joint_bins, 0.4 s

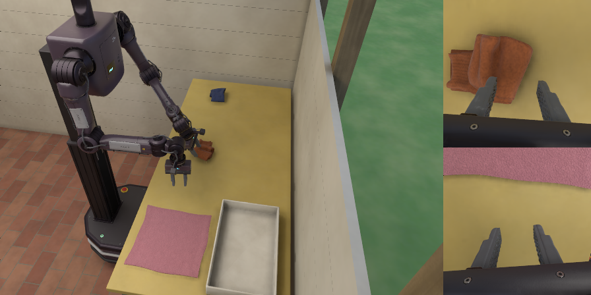R joints 1 6 -5 92 -3 -92 89, 460 -238 119, 2 -10 -100, -99 -15 -1, 42. L joints 20 10 -57 75 -2 -77 51, 480 42 70, 31 21 -93, -6 -97 -24, 52. Torso joints 930. Base. Camera 780 -1223 1280, -10 73 -68, 99 16 3

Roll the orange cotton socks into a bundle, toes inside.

128 128 128 128 128 128 128 96 132 126 121 101 129 155 124 121 128 128 128 128
